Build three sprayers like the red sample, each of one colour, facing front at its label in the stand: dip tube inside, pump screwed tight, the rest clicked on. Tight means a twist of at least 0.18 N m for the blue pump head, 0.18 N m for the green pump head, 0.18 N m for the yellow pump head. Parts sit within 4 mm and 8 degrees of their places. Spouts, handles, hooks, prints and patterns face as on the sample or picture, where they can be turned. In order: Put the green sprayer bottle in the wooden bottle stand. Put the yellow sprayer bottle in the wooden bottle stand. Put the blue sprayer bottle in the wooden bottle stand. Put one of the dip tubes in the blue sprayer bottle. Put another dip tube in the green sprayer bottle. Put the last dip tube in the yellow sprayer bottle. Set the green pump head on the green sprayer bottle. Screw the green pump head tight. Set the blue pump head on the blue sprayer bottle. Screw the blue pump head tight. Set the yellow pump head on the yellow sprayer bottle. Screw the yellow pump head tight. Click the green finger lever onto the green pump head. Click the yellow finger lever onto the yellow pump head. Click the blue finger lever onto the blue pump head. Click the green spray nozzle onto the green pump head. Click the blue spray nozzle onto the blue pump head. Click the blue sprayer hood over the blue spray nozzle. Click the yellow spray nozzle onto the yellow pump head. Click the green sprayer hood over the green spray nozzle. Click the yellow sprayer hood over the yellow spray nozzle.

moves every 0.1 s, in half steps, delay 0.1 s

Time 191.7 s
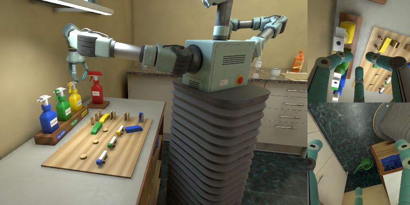C521 R626546575500600500414500448142t500418647i571541647m429541647e690486544 L403564491499600500576501564033t500526646i521489646m478489647e442514432

L632548514500434498500
L632548514500432498500t500499500i499500500m501499500
L634548512500432498500
L632548512502432498500
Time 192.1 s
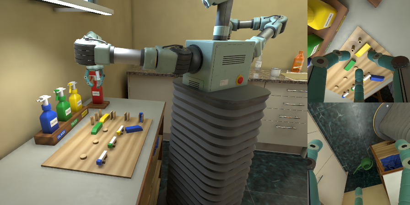C521 R626546575500600500414500448142t500418647i571541647m429541647e690486544 L430574494499600500538501593039t500527646i524487646m476487646e442522424

L632548512502432498500
L632548514500432498500
L632550514500432498500
L630550512500432498500
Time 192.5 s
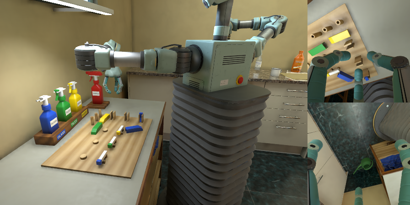C521 R626546575500600500414500448142t500418647i571541647m429541647e690486544 L452582496499600500501500600038t500527646i523487646m477486646e441526427

L630548512502432500500
L628548513502432500500
L622544513500436498500
L612542511500442498500
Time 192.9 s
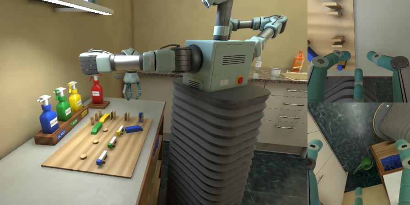C521 R626546575500600500414499448142t500418647i571541647m429541647e690486544 L476592499499600500459500591038t500527646i523487646m477486646e441534439

L588530507500454498500
L560522503500468500500
L530510502500482500500
hold
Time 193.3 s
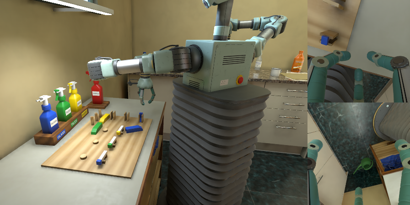C521 R626546575499600500414499448142t500418647i571541647m429541647e690486544 L495599501499600499432500573038t500527646i523487646m477486646e443544455

hold
hold
hold
hold
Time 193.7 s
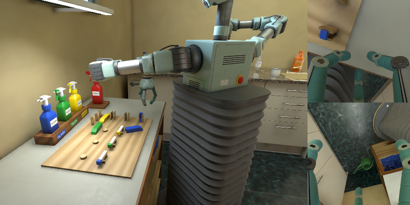C521 R626546575499600500414499448142t500418647i571541647m429541647e690486544 L495600501500600499430500572038t500527646i523487646m477486646e443544455

hold
L498498498
hold
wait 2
B499501501
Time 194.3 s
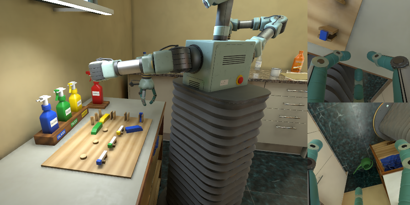C521 R626546575499600500414499448142t500418647i571541647m429541647e690486544 L495600501500600499430500572038t500527646i523487646m477486646e443544455

B495505511
B488512528
B482518543
B481519545
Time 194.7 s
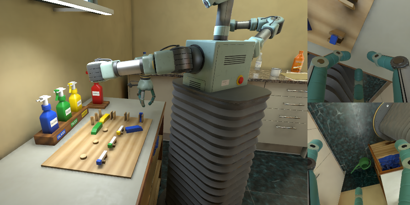C521 R617547573499600499418499442142t500418647i571541647m429541647e682486545 L491599490499600499425500567038t500527646i523487646m477486646e442544438

B485515535
B492508517
L507496513500500500500
hold
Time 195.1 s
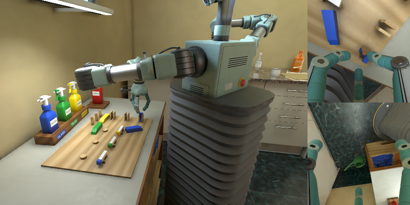C521 R607545565500600501422500437142t500418647i571541647m429541647e675486546 L487600475500600500421500561038t500527646i523487646m477486646e443544423

hold
hold
L498498486
hold
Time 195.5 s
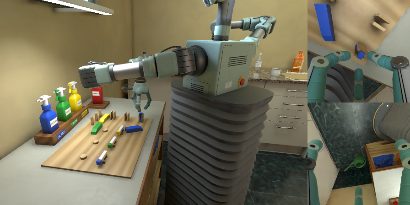C521 R608546569499600500422499437142t500418647i571541647m429541647e675486546 L488599478500600500421500562038t500527646i523487646m477486646e443544424

hold
hold
hold
hold
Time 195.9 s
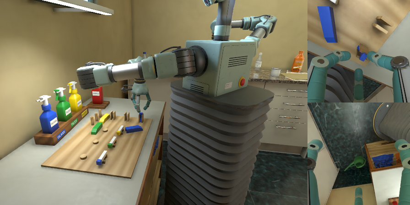C521 R608546568500600500422499437142t500418647i571541647m429541647e675486546 L488599477500600500421500562038t500527646i523487646m477486646e443544423

hold
L502518498
L504538499
L504544500
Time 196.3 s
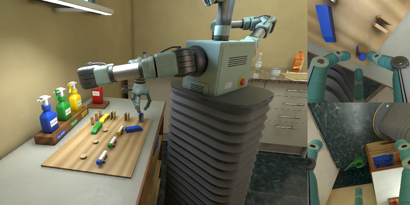C521 R608546568499600500422499437142t500418647i571541647m429541647e675486546 L488603478500600500421500562038t500527646i523487646m477486646e443546424

L502532498
L500516498
L500506498
hold
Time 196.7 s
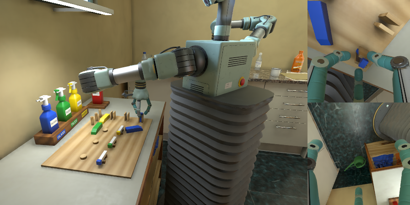C521 R608546568500600500422499437142t500418647i571541647m429541647e675486546 L488607478500600500421500562038t500527646i523487646m477486646e444548423

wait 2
Lt500495500i496502500m504503500
hold
Lt500495500i496502500m504503500
Lt500495500i496502500m504502500
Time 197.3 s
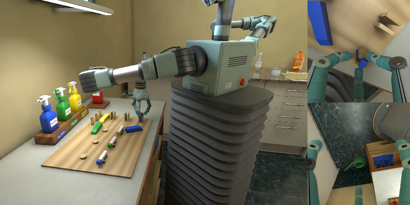C521 R608546568500600500422499437142t500418647i571541647m429541647e675486546 L488607478500600500421500562030t500523646i520488646m480489646e444549423

Lt500495500i496502500m504502500
Lt500495500i496502500m504502500
Lt500501500i496503500m500501500
Li496503500
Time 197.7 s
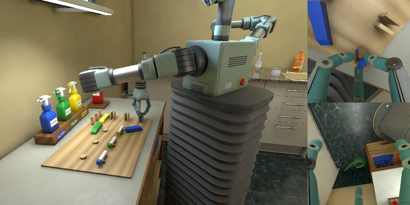C521 R608546568500600500422499437142t500418647i571541647m429541647e675486546 L488607478500600500421500562022t500518647i516490647m483490647e444549423

Li496503500
Li495502500
Li495502500
Li495502500
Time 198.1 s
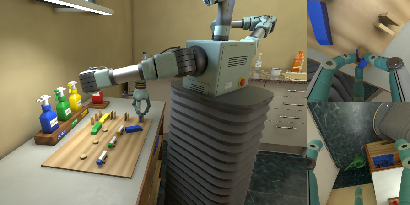C521 R608546568500600500422499437142t500418647i571541647m429541647e675486546 L488607478500600500421500562019t500520647i511494647m482490647e444549423

Li495503500
Li495503500
Lt500497499i497502498m504502498
Lt500492497i492505494m510505495
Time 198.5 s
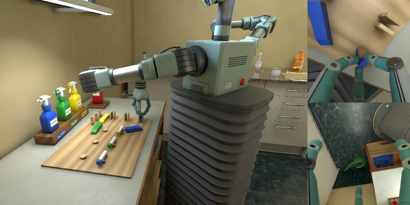C521 R608546568499600500422499437142t500418647i571541647m429541647e675486546 L488607478500600500421500562016t500520647i506496647m482490647e444549423

Lt500488494i488507490m516509492
Lt500488494i488507491m515510492
L500480498i490506492
L500452498i490506493
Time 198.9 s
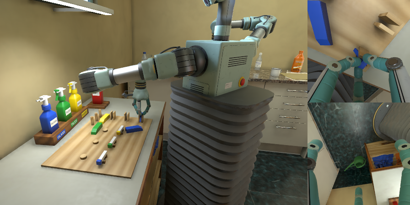C521 R608546568499600500422499437142t500418647i571541647m429541647e675486546 L488607478500600500421500562009t500517645i502498644m485491646e444549423

L498422498
L499408496
L478412485
L443428469502498498500
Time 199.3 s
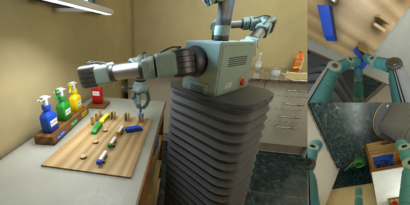C521 R608546568500600500422499437142t500418647i571541647m429541647e675486546 L488596478500600500421500562009t500517645i502498644m486491646e442542424

L409442452502498498500
L389452440i491505494m513511492
L379458437504500500500
L377460436504500500500
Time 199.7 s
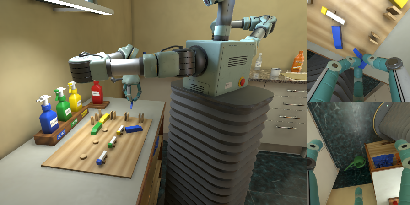C521 R608546568499600500422499437142t500418647i571541647m429541647e675486546 L474584471501600501421500561009t500517645i502498644m486491646e442532407

L379460439504500500500
L379460437504500500500
L379460439
L379460437504500500500m513512491
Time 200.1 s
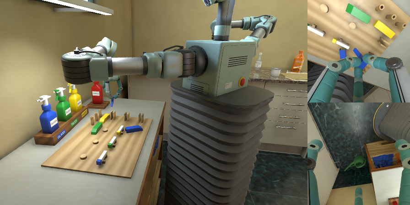C521 R608546568500600500422499437142t500418647i571541647m429541647e675486546 L450577459501600504421499561009t500517645i502498644m486491646e448528387

L379460437
L379460437504500500500
L379460439
L379460439504500502500
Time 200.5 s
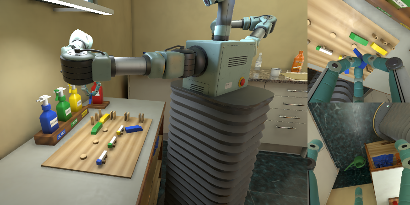C521 R608546568500600500422499437142t500418647i571541647m429541647e675486546 L427569447502600507420498560009t500518645i502499644m486491645e451526379

L381460439
L381462439502500502500
L384464441
L390466446502502500500
